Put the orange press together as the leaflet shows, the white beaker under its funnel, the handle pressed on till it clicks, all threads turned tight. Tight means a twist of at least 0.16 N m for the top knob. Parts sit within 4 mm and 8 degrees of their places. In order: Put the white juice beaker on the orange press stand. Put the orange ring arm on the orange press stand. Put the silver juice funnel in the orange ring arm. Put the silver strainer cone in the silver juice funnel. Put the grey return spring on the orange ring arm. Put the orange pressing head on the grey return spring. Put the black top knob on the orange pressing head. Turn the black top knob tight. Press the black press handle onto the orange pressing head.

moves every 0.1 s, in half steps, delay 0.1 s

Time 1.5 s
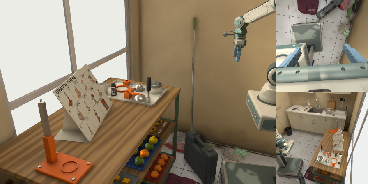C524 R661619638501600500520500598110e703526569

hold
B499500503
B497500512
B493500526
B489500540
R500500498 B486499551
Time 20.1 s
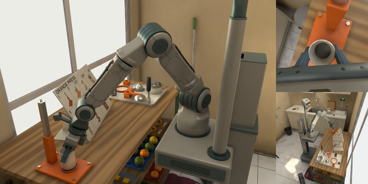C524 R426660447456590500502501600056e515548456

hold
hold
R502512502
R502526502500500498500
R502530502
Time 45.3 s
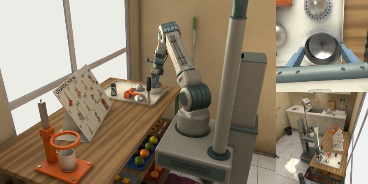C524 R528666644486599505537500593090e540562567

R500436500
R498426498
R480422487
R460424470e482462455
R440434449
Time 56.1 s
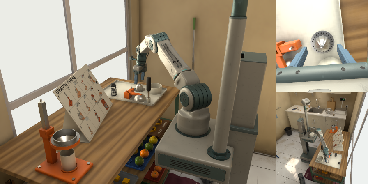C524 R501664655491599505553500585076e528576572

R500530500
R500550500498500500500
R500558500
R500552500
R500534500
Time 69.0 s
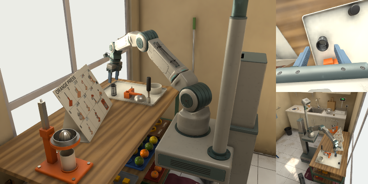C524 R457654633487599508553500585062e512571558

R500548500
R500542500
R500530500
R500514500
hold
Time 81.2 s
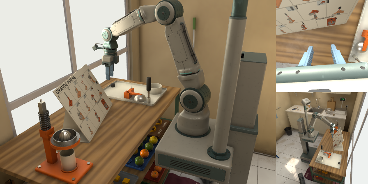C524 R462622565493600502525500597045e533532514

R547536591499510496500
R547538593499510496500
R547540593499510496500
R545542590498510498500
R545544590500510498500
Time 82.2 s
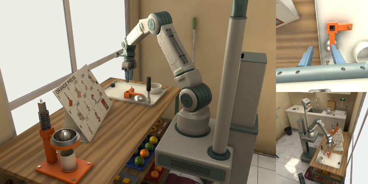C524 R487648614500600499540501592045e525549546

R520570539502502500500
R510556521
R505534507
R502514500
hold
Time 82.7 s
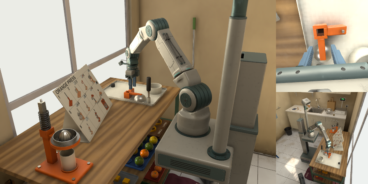C524 R490660620499600500541500591045e524556553

hold
R498502500
R498514498500500498500
R499528496
R498546498
R500556500498502500500
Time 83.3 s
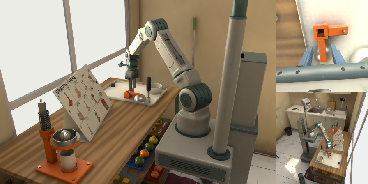C524 R490664619500600500541499591045e522558554

R500548500
R500534498500500500500
R500516498
hold
hold
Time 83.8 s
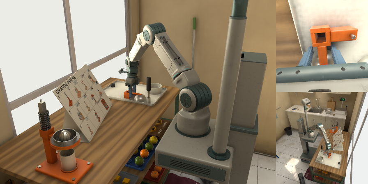C524 R490674619500600500541500591045e520562557

R500498500500500500464
hold
hold
hold
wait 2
R500480500
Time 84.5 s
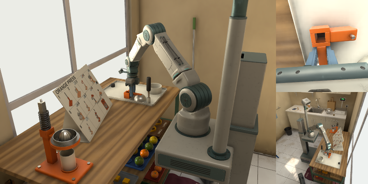C524 R490674619500600500541500591021e521562557

R499458496
R492434480
R483418459
R473416438
R468424425
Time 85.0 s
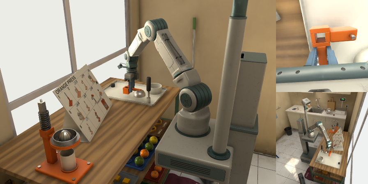C524 R488662615500600500541500591021e522554550

R464434416
R463438412
R461440409
R461444409
R459448409
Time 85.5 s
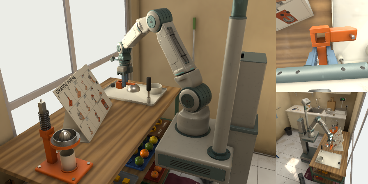C524 R478643590500600500541500591021e526540529

R462448407
R462448407
R460450405
R460452407
R460452407
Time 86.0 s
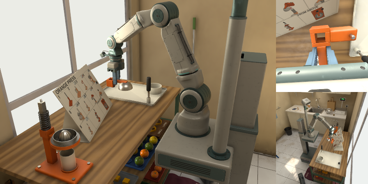C524 R467630565500600500542500591021e530533515

R460452407
R460452405498498500500
R460454405
R460456405
R458456404
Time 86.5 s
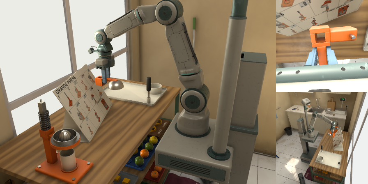C524 R458619543500600500541500591021e532531508

R460456405
R460456405
R460456405
R458458404
R458460404
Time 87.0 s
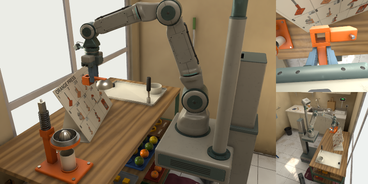C524 R446607514500600500541500591021e530531500

R459462402498500498500
R459462402
R459464402
R459468402
R460474405
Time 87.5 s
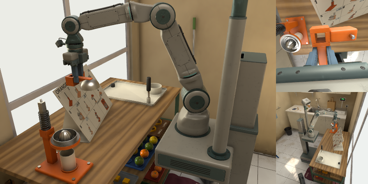C524 R434597488501600500542500591021e520535494

R461482411
R469488429
R480492452
R491496477
R497498493
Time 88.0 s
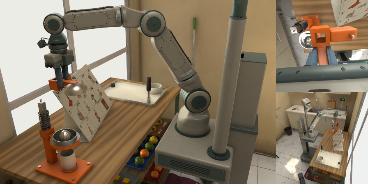C524 R426594469500600500542500591021e512540488

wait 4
R502496502
hold
hold
R502496500
hold
R500496498
R493498486
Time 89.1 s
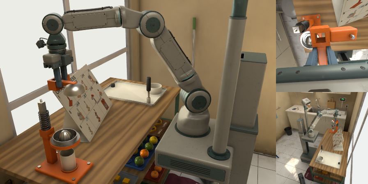C524 R426594469500600500542500591021e512540488

R484498472
R473502455500498500500
R467504445
R466510443
R470516450
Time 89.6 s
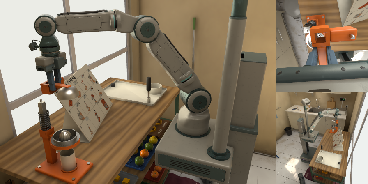C524 R420595459500600500541500591021e503547483

R482522469
R492522488
R500520500
R502516502
R502508500
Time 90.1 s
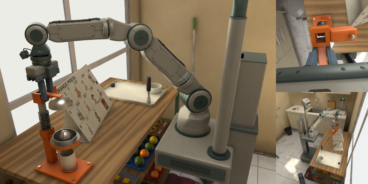C524 R416600453500600500541500591021e500550480

hold
hold
R502510500
R502522500
R502530500
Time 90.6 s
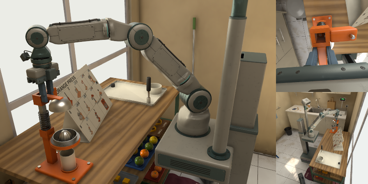C524 R416603453499600500541500591021e500550481

R502530500
R502524500
R502516500
R502506500
hold
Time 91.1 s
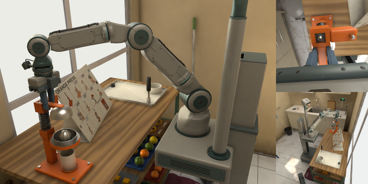C524 R416610453500600500541500591021e500550481

hold
R502500500500500500518
hold
hold
hold
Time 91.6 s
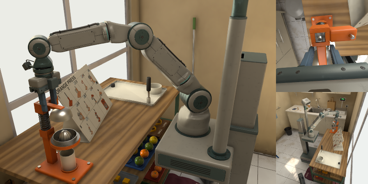C524 R416610453500600500541500591039e500550481

R502498500
R502480500
R502460502
R507448514
R516448530
R527460560
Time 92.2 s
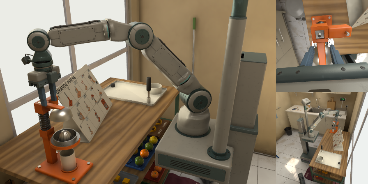C524 R417604454500600500541500591039e501549481

R538480587
R540496602
R540506605
R535512606
R533516606
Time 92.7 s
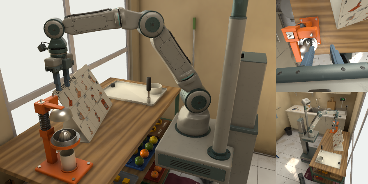C524 R427599479500600500541500591039e515538493

R531518606
R531520608502500500500
R529522607
R529522607502500502514
R525524608503502505500
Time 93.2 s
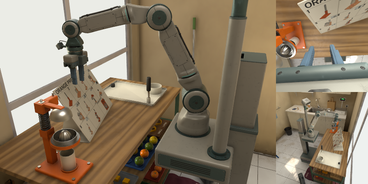C524 R434604505500600500540500591039e521534500

R525524608504502509500
R522524610508504512500
R520524609509504516500
R518524609510504519500
R518526611510504519500
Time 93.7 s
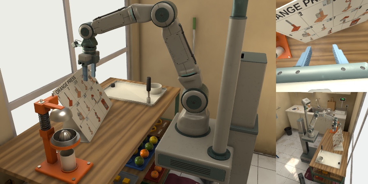C524 R441611537489599505543500590053e529532507

R516526610510504519500
R515526612510506519500
R515526612512506521500
R514526610512506521500
R514526610512504519500
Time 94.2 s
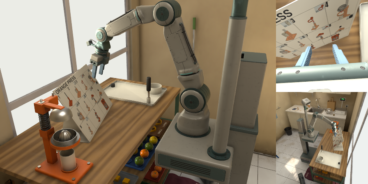C524 R445619566472595515546500589053e531533514

R514526612512504519500
R514528612512506519500
R514528612510506519500
R510528611510504519500
R510528611512504519500
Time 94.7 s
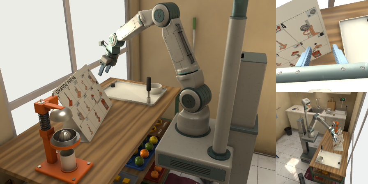C524 R448626596457587525550500587053e530537529

R510528609512504517500
R510528609511504515500
R510532609508504512500
R508534609504504509500
R507536606503502505500
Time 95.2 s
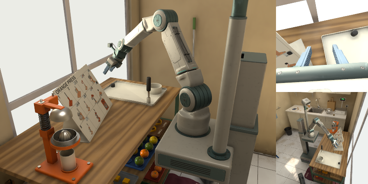C524 R450633622447578533552500585053e532545545

R505538604502500502500
R505542604
R505544604
R502550601
R499556596
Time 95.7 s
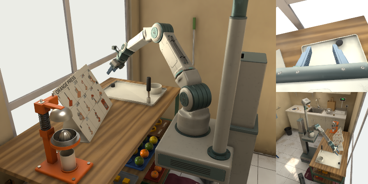C524 R452645653446577534553500585053e529570568

R497564584
R499568569502500502500
R498562543
R498548520
R497524505
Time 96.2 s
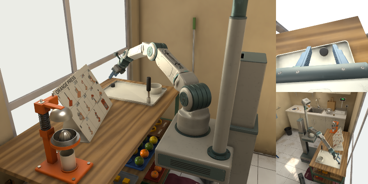C524 R451661671445577533553500585053e526592578

hold
R500500500
hold
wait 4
R498500498
hold
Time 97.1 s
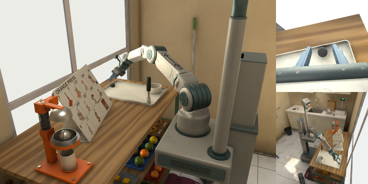C524 R451664671445576534553500585053e526594578

hold
R500498500
R500506502500500500490
R497520505
R495538505
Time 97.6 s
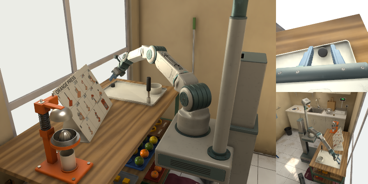C524 R451666672445576534553500585043e525596579

R497550503500502500500
R500548500
R500538500
R500522500
R500508500
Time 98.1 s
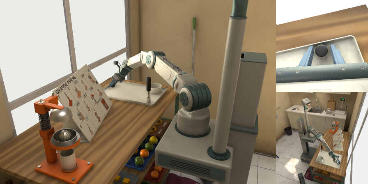C524 R450676672446577534553500585043e525603580

hold
R500500498500500500483
hold
hold
hold
R500500502500500500494
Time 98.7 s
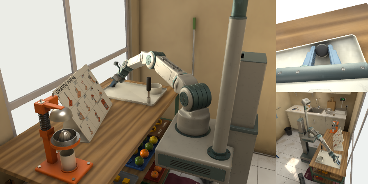C524 R450677672445576534553500585031e525603580

hold
hold
hold
R500480498
R501458496500498500500
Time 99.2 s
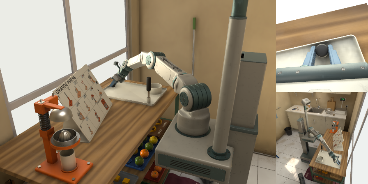C524 R450677672445576534553500585031e524604580

R502432490500490500500
R507426477500482500500
R518436455500474500500
R528458432500468500500
R534484415500464500500e559428491
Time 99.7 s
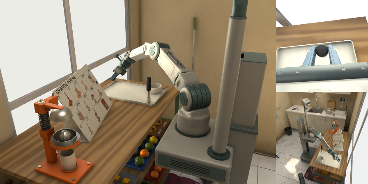C524 R454660663440576524537500593031e533586578

R538504406500462500500
R538520404500462500500
R540528406500462500500
R536540414498464500500
R531548427498470500500
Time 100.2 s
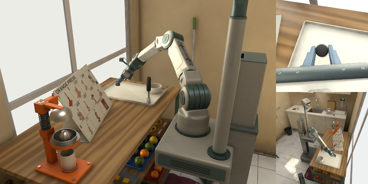C524 R464665639436576503505499600031e549576578

R519552453500482500500
R509546477
R504536493
R500528498
R500514500
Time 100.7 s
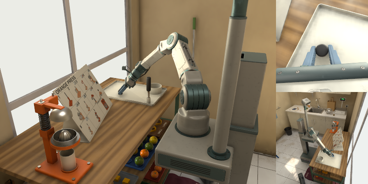C524 R467676632435576498497499600031e553580580

hold
hold
hold
R500500500500498500515
hold
hold
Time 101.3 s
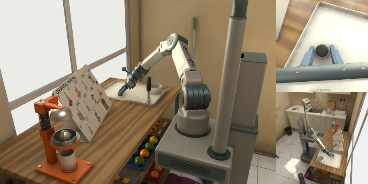C524 R467677632435576498496499600046e553581581

hold
R500500500499502496500
R500500500500500492500
R498498498501500486500
R502500500501500478500
R500500500501500469500
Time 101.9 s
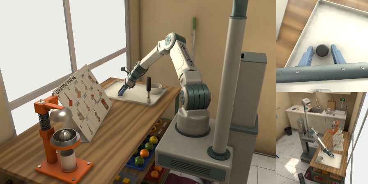C524 R467677632440580498496500600046e549579579

R502502498500500465500
R502500498500500463500
R504500501502500464500
R502502500502500466500
R502502498500498465500
